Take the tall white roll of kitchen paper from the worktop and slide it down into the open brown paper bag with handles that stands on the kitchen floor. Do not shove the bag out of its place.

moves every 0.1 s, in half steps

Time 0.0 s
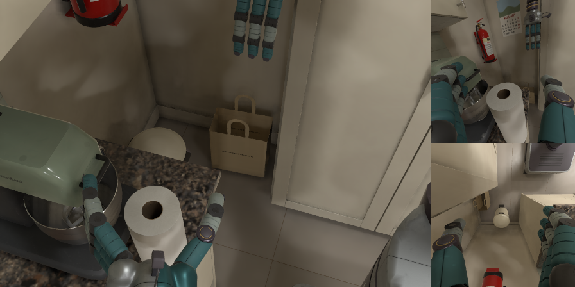C554 R527703496501600500468500405202t500381732i537616735m500616735r463616735e600555436 L466696359494507600597522504202t500620732i537383734m500383734r463383734e492585239

R503496497 L503496497
R499496492500504500500t500506500i500494500m500494500r500494500 L503494490
R495496481500510500500t500511500i500489500m500489500r500489500 L505488478
R489496463498518499500t500511500i500489500m500489500r500489500 L508478452
R485494446496526499500t500509499i500489499m500489499r500489499 L513466428
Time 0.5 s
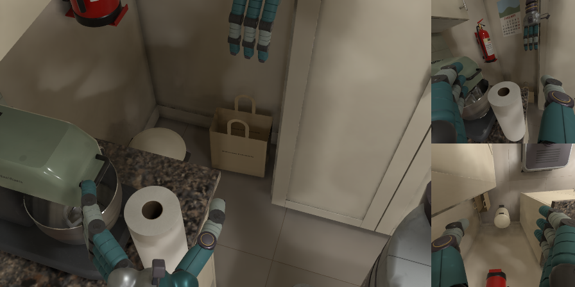C554 R525703491501600499459499409184t500392732i537604735m500604735r463604735e599554435 L467693353494508600597522504202t500620732i537383734m500383734r463383734e494583236

R480494432494532498500t500507499i500489499m500489499r500489499 L516456410
R477494427494534498500t500506500i500489500m500489500r500489500 L517452403
R474496424493536499500t500507500i500488500m500488500r500488500 L518452401
R475496426493536499500t500508500i500494500m500494500r500494500 L518454401
R477496427493536499500t500508500i500495500m500495500r500495500 L517454403
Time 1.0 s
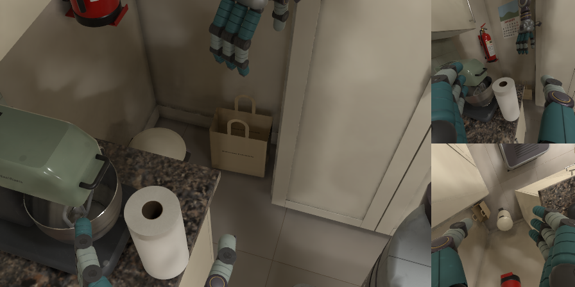C554 R519702473501600494431497428158t500403732i537589734m500589734r463589734e598552431 L471682329493508599597522505202t500620732i537383734m500383734r463383734e510571227

R477496427493536499500t500509500i500496500m500496500r500496500 L517454403
R476496429493536499500t500501500i500499500m500499500r500499500 L516454405
R476494429490536500500t500505501i500495501m500495501r500495501 L516454407
R476494431490536500500t500501499i500499500m500499500r500499500 L514462426
R476494431490536500500t500505499 L510474449
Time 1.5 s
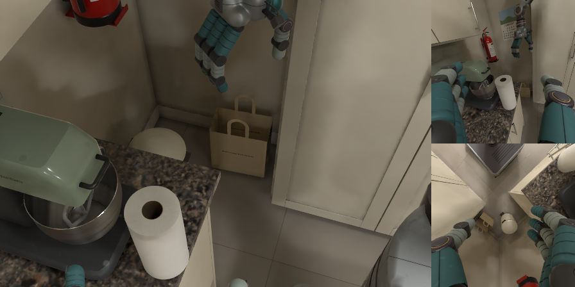C554 R512702454499599489411494456148t500409732i537585735m500585735r463585735e596550427 L475672307493508599597522505202t500620732i537383734m500383734r463383734e524562221

R475494433490536502500t500507500i500497500m500497500r500497500 L507484475
R475496433490534502500t500515501i500492500m500492500r500492500 L503492490
R476494434489534501500t500502500i500499500m500499500r500499500
R476492434489536501500t500497500i500503500m500503500r500503500
R476492437489536501500
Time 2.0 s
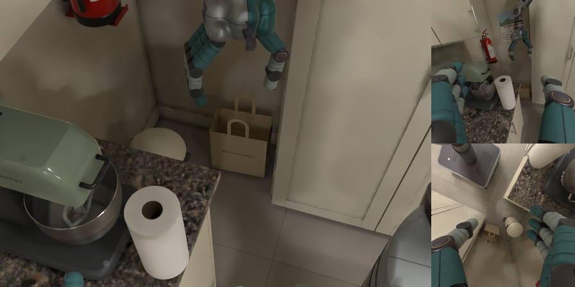C554 R505701437494598483401492489141t500414732i537583735m500583735r463583735e595548423 L475671305494507600597522504202t500620732i537383734m500383734r463383734e525562220

R476492437487536503500 L504496498
R477492440489536504500
R477492440489536504500
R477492440489534504500
R474492440487534503500
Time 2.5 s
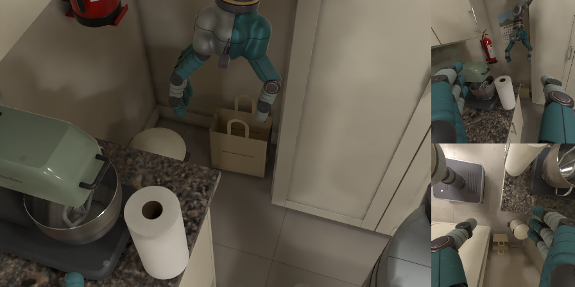C554 R498700421486597479403491522144t500412732i537585735m500585735r463585735e596546420 L475671304494507600597522504202t500620732i537383734m500383734r463383734e524562220

R476490441487536503500
R476490441488536506500
R477490443488534506500
R477490443488534506500
R476490444488534506500
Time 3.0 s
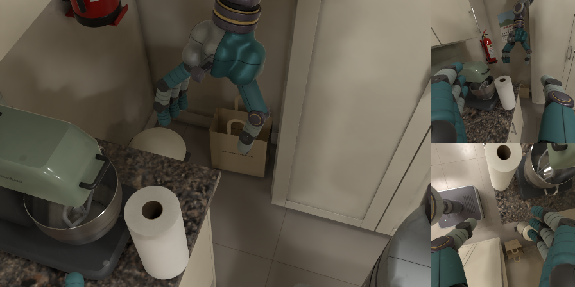C554 R490698405476594476416492554144t500412732i537585735m500585735r463585735e596544417 L475671304494507600597522504202t500620732i537383734m500383734r463383734e524562220

R475490446488536506500 L502498501
R476488447488536506500
R475488446487534507500
R476488447488534508500
R475488449488534508500
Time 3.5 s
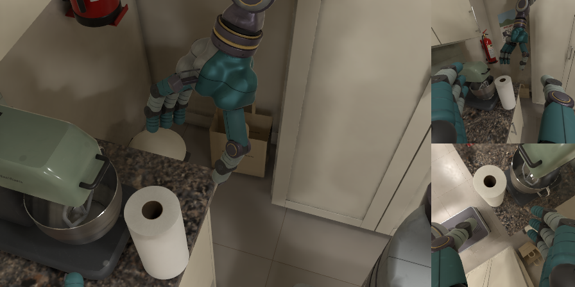C554 R483696392464591477439496579144t500412732i537585735m500585735r463585735e597542413 L475671304494507600597522504202t500620732i537383734m500383734r463383734e524562220

R475488449487534507500
R475488449487534507500
R474486450488534508500
R475486451488534508500
R477488455491532508500
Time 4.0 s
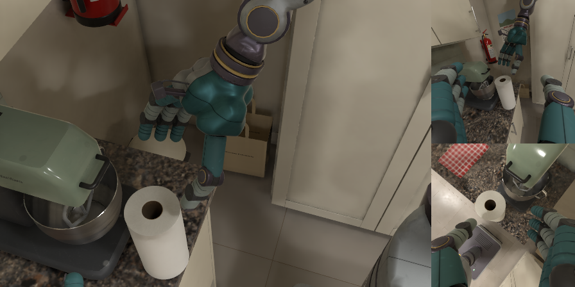C554 R475694379453586481468502595144t500412732i537585735m500585735r463585735e595540406 L475671304494507600597522504202t500620732i537383734m500383734r463383734e524562220

R482490462492526506500
R484490466492522506500
R486490470492522506500
R486490470492522506500
R486490470493522505500
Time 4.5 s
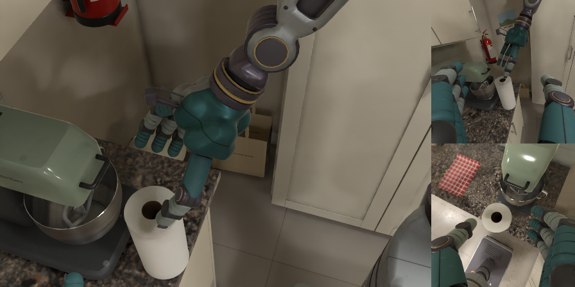C554 R469692371445582487488508599144t500412732i537585735m500585735r463585735e592537395 L475671304494507600597522504202t500620732i537383734m500383734r463383734e524562220

R484490469495522506500
R482490468494524508500
R482490468494524508500
R486492476495520506500
R491492482496514505500
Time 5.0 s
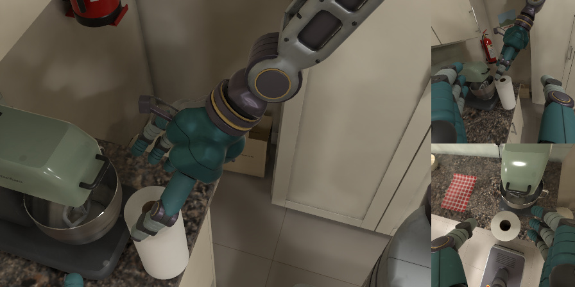C554 R464690363439579494508514599144t500412732i537585735m500585735r463585735e589535379 L475671304494507600597522504202t500620732i537383734m500383734r463383734e524562220

hold
hold
hold
hold
hold
hold
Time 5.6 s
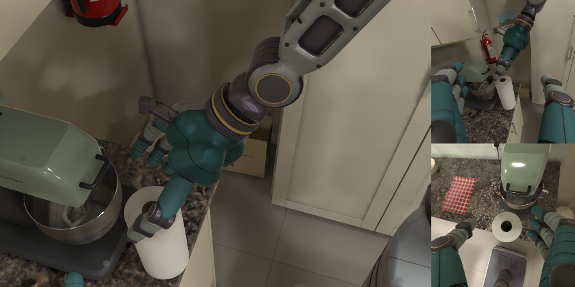C554 R464690363439579494509515599144t500412732i537585735m500585735r463585735e588535377 L475671304494507600597522504202t500620732i537383734m500383734r463383734e524562220

R504494501 L504494501
R506492502 L506494502
L506494502
R504496501
hold
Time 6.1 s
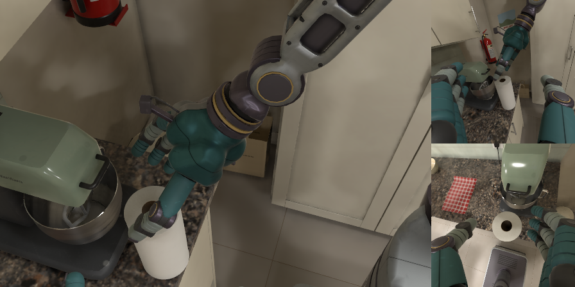C554 R464689363439579494509515599144t500412732i537585735m500585735r463585735e589535377 L475670304494507600597522504202t500620732i537383734m500383734r463383734e525562220

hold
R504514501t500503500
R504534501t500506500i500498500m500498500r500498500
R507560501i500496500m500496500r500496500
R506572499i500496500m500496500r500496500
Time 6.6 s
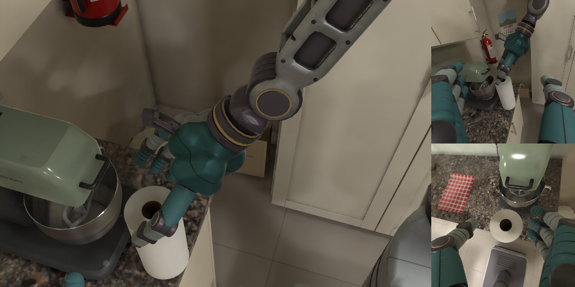C554 R464699362439579495509514599137t500417732i537582735m500582735r463582735e582537377 L475670304494507600597522504202t500620732i537383734m500383734r463383734e525562220

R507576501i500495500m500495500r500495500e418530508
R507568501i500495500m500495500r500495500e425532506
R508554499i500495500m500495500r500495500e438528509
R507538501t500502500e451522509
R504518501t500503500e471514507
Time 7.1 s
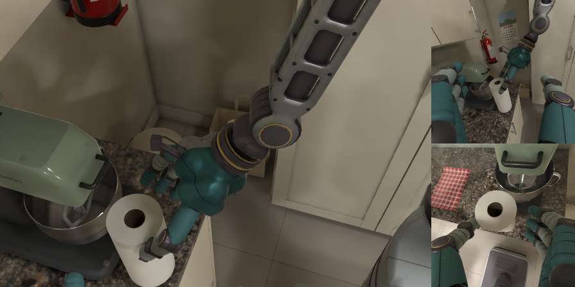C554 R465714362438578494509514599130t500418732i537576735m500576735r463576735e566543378 L475670304494507600597522504202t500620732i537383734m500383734r463383734e525562220

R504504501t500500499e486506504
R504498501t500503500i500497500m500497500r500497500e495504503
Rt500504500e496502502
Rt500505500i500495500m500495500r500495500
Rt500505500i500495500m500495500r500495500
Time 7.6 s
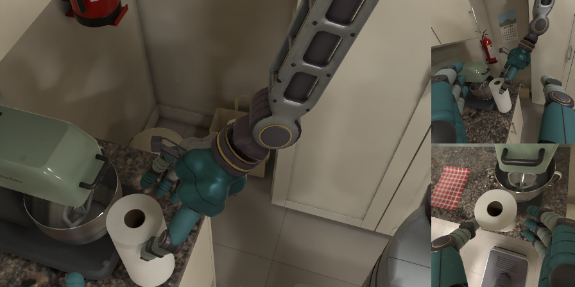C554 R465714362439579494509514599122t500423732i537572735m500572735r463572735e564544379 L475670304494507600597522504202t500620732i537383734m500383734r463383734e525562220

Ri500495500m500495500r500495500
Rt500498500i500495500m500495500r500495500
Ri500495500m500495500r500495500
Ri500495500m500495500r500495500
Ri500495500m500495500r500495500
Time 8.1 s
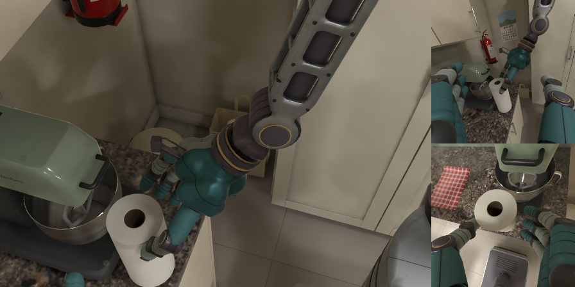C554 R465714362439579494509515599115t500422732i537565735m500565735r463565735e564544379 L475670304494507600597522504202t500620732i537383734m500383734r463383734e525562220

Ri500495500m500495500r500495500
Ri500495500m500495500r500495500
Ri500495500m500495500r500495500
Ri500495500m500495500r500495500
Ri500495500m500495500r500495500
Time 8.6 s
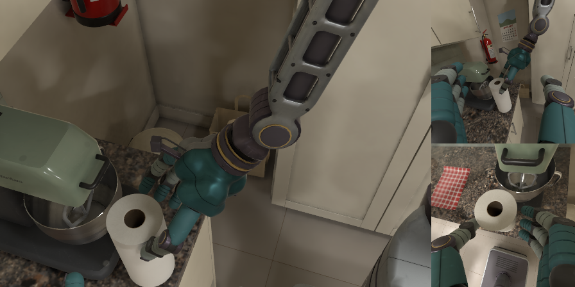C554 R465714362439579494509515599108t500422732i537558735m500558735r463558735e564544379 L475670304494507600597522504202t500620732i537383734m500383734r463383734e525562220

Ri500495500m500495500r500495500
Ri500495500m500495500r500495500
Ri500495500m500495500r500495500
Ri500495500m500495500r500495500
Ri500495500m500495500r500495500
